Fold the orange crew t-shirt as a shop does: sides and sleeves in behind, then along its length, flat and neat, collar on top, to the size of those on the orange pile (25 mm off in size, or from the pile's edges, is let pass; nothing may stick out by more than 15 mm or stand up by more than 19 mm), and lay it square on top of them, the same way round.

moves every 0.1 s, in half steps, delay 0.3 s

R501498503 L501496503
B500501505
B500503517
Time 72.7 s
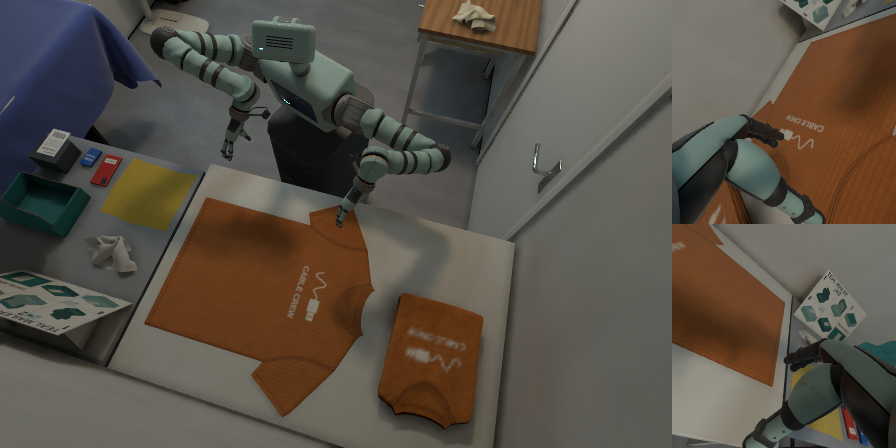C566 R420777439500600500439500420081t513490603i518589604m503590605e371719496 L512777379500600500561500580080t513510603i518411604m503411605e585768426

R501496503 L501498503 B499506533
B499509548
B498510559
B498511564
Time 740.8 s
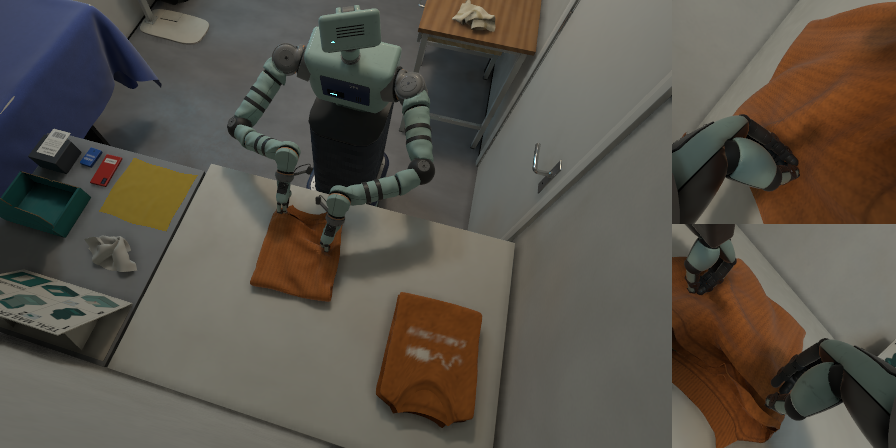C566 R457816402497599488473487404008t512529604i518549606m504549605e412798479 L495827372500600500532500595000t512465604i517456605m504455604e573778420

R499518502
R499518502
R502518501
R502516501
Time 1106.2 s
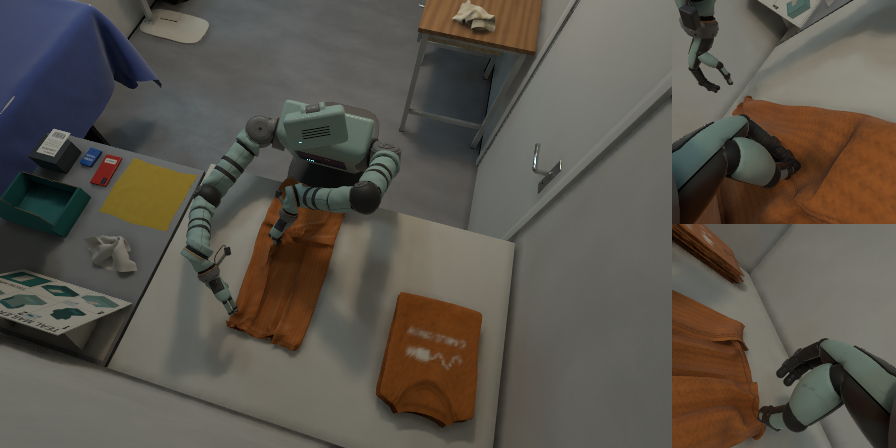C566 R422806313515596475547471417037t513515604i518564605m503564605e391803407 L451828377495600492555510583000t511460602i518462604m503460605e523744376

L508468466495506504500
L507472465495508504500t504485493i498510495m501505496
L501480459493510505500t502494497i500505498m500502498
L493488457490510506500t501502500i500499501m500499500
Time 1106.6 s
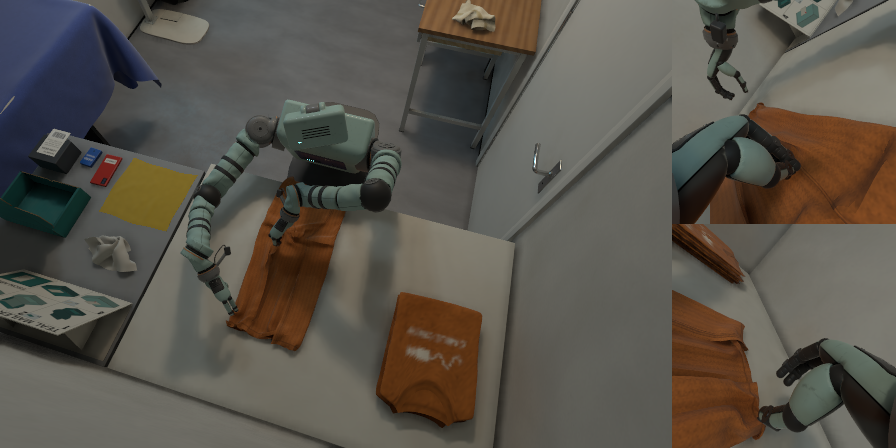C566 R422806313515596474547471417037t513515604i518564605m503564605e391803407 L452820373493599490556512582000t511460602i518462604m503460605e530741376

L494492474493506505500t500504501i500498501m500499501
L500496493t500502500
hold
hold
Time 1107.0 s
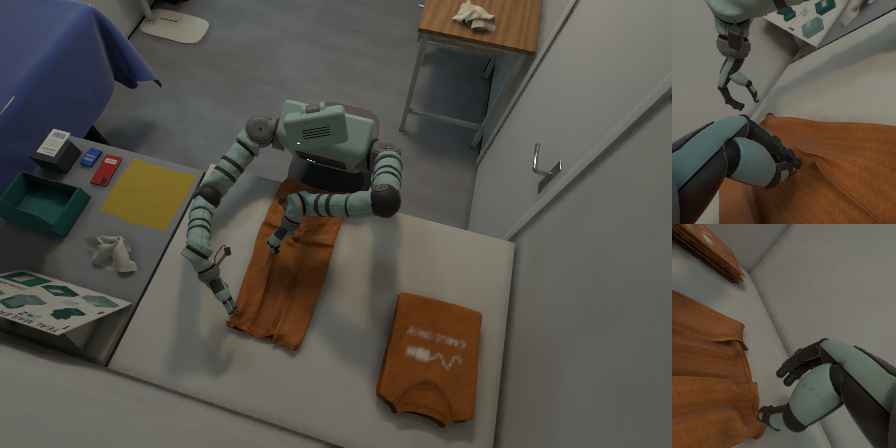C566 R422806313515596475547471417037t513515604i518564605m503564605e391803407 L451816362488598485562519576000t511461602i519460605m503459605e537743373

hold
hold
L485522503
L469546505
L475542504500502500500
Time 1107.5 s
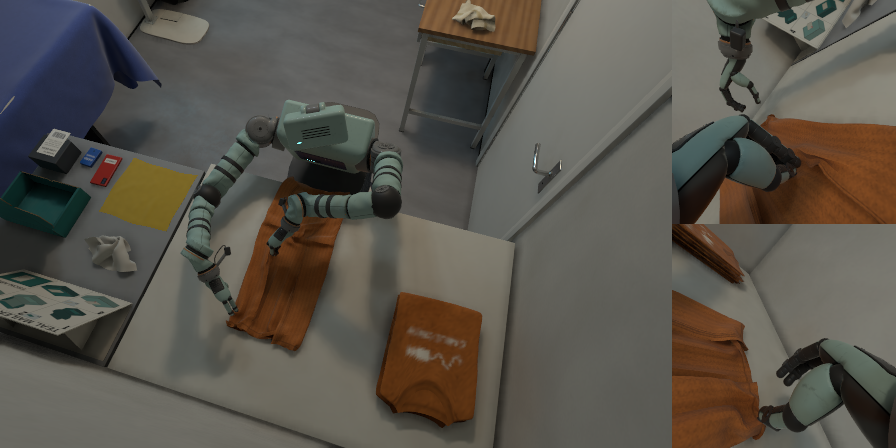C566 R422806313515596475547471417037t513515604i518564605m503564605e391803407 L451816362487598485562520576000t511462602i520458605m503459606e538744373

R501496503 L488528505e480524491
L501518503t501496499i499505498m500504499e486514496
L506510501t502488495i498511496m501507497e499510495
L512506500t503480490i497515492m501509495
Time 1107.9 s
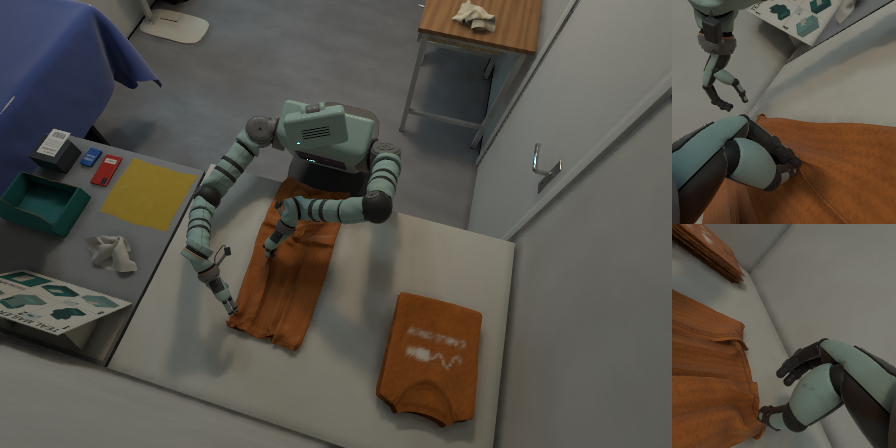C566 R421806313515596475547471417037t513515604i518564605m503564605e391803407 L447823362488598485562520576000t511462602i520458605m503459606e531749371

L515502497i496512494
L518500497t503483491
L518496497t503482492i498512494
L516490496m499509495
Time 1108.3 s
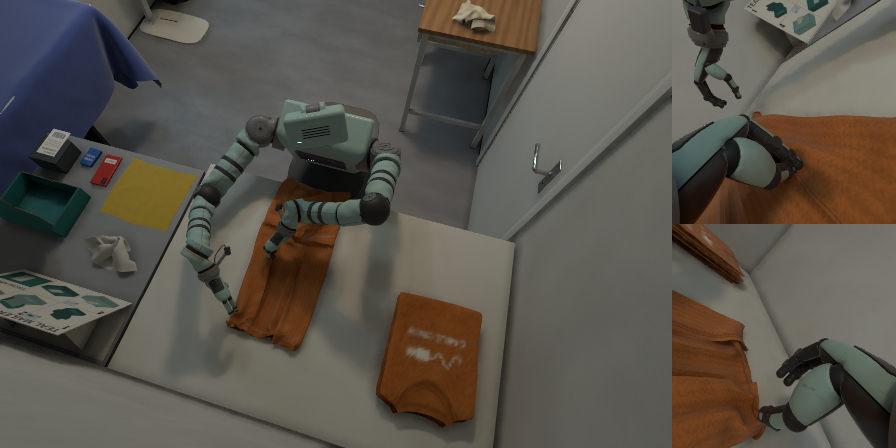C566 R422806313515596474547471417037t513515604i518564605m503564605e391802407 L447827362487598485563520575000t512460602i520463603m504460606e531751370

L517480491
L521462480
L522450469t504482491
L515464478i498513493
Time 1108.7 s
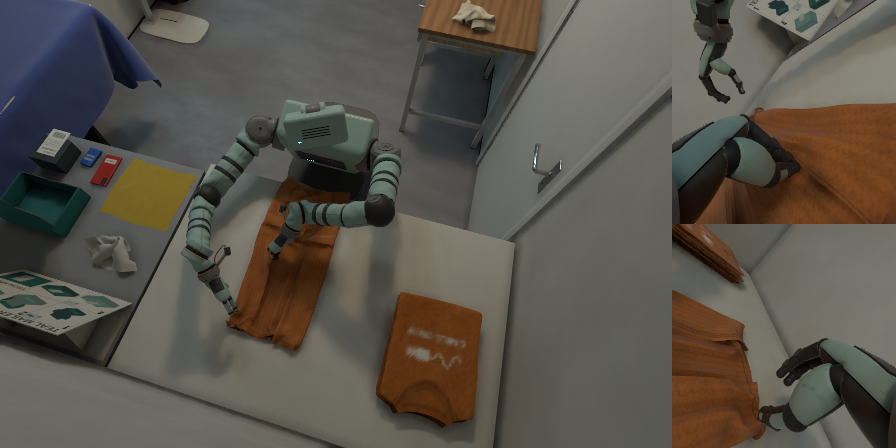C566 R422806313515596475547471417037t513515604i518564605m503564605e391803407 L451826361487598485563520575000t511460602i517463604m505459605e534751369

Lt502500500i501499500m500501499
Lt501503501i501497501m500499500
Lt500506501i501496501m500499500
Lt500503500i501499501
